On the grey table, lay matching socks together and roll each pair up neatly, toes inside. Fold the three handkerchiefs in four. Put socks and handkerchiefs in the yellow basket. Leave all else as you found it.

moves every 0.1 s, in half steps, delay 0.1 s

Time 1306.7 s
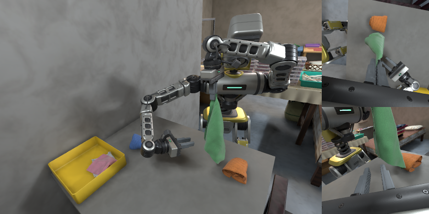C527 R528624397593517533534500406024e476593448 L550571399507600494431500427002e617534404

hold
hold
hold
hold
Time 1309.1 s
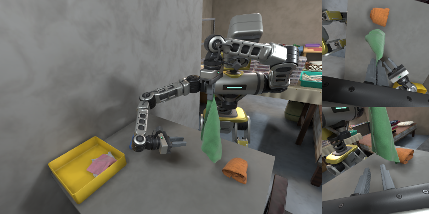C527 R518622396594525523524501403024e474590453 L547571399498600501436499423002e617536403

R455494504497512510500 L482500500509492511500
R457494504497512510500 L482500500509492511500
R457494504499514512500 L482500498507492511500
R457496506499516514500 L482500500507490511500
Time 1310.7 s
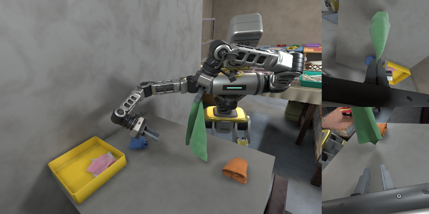C527 R487620402581557488485500401024e469583476 L533572399468594515455499411002e619541398

hold
hold
hold
hold
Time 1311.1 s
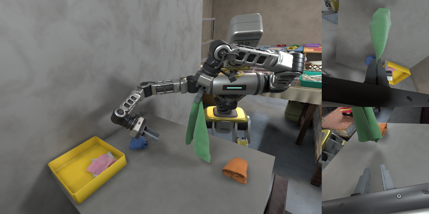C527 R487620402581557488485500401024e469583476 L533572399469594515455499411002e619541398

hold
hold
hold
hold
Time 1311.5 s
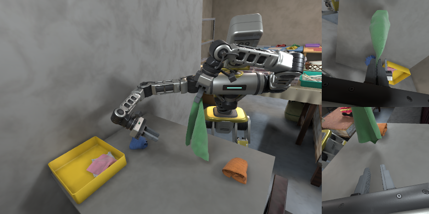C527 R487620402581557488485500401024e469583476 L533572399469594515455499411002e619541398

hold
L502504498
L506510499500498498500
L512520499
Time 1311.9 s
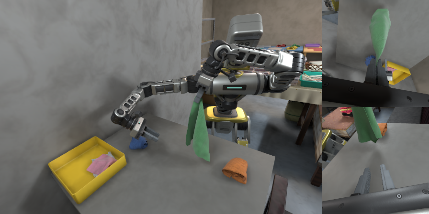C527 R487620402581557488485500401024e469583476 L533572399469594515455499411002e619541397

L516528500500496500500
L518532498502496500500
L520532498502496498500
L520530498
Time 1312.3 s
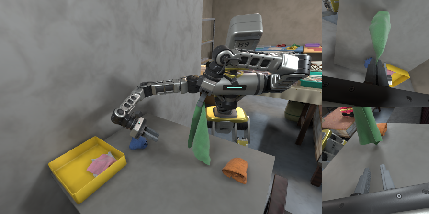C527 R487620402581557488485500401024e469583476 L536577399469594514457500410002e624543394

L520530500500498500500
L520532498500496500500
L520532498500496500500
L518530500500496500500
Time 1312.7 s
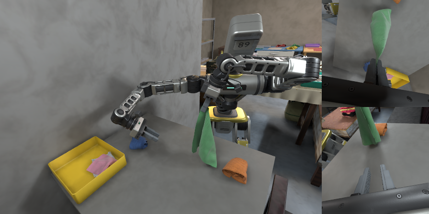C527 R487620402581557488485500401024e469583476 L540584399469594514459500409002e629545390

L520530498502496500500
L520530498
L520530498502498502500
L520530500500496502500e529504491
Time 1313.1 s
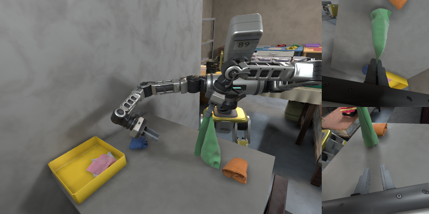C527 R487620402581557488485500401024e469583476 L545591398468594514462501408002e634547387

L522530500500496502500e529502493
L522528498500498502500
L520528498502498502500
L516522500
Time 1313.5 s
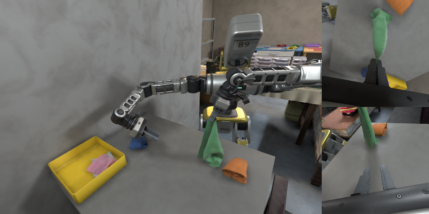C527 R487620402581557488485500401024e469583476 L549597398466593514464500407002e640549385

L510514499500498500500
hold
hold
hold
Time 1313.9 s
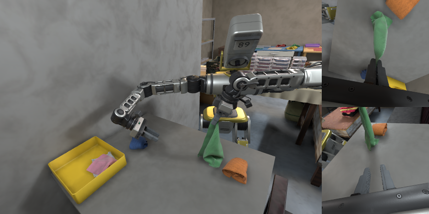C527 R487620402581557488485500401024e469583476 L552601398466593514465501406002e643550384

hold
hold
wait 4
R504502496500498500504 L500498500
R513506495500494498500 L498496500
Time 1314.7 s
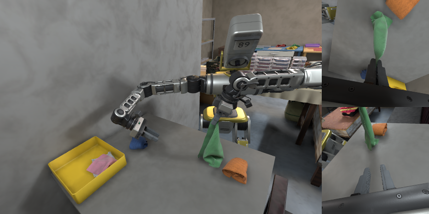C527 R487620402581557488485500401024e469583476 L552601398466593514465501406002e643550384

R525510492500488496500e500498480 L496492500500502500500
R533514489501484494500 L496488502
R537514488501484492500 L496486502500504502500
R539518490501484492500 L496486502
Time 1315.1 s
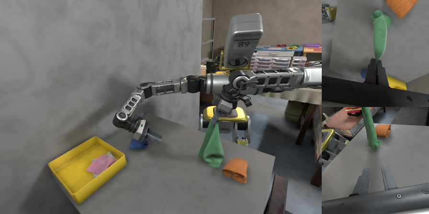C527 R492621400583555494493500400028e469583471 L551599398466593514464501407002e642549385

R539518492499482492500 L494486501500504500500
R537516492501482492500 L494486501
R537516492501482492500 L494486499500504500500
R539518494501482494500 L496486500
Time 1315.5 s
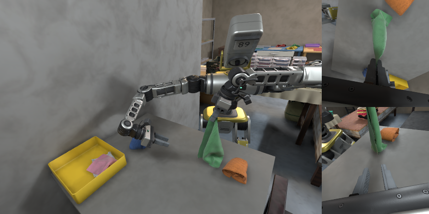C527 R500625398587550505506500400028e470585464 L550596398466593515461501408002e641549385

R539518496501484494500 L496486502500502502500
R537518496501484492500 L496486502500502500500
R537518496501484490500 L494486499500504500500
R538520498503484492500e511512467 L494486499
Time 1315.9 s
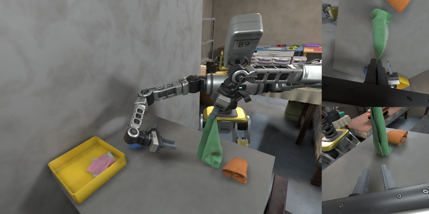C527 R508629397588545517519500402028e472589457 L549593398466593516460500409002e640548386

R538520500503484492500e511506467 L494486501500502500500
R538518500503482492500e515512469 L494486501500504500500
R538520502503482492500e515516465 L494488499
R536520502503484492500e517520472 L494488499500502500500
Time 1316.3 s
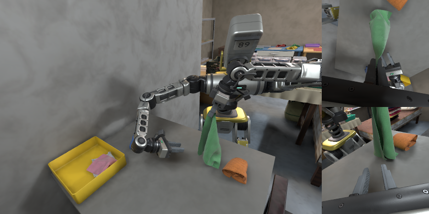C527 R517633397588539529531500405028e475591450 L548590399466593516457500410002e638548386

R526514501501488494500e512514479 L496490500
R516510502 L498494502500502500500
R508504501500498498500
L498498500
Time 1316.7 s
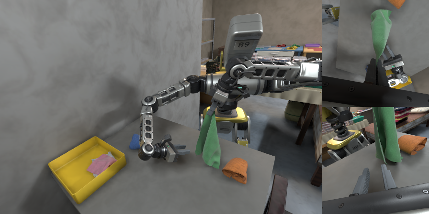C527 R522636397586535537539500408028e478594445 L547588398466593517456500410002e637547387

hold
L500500500
hold
hold
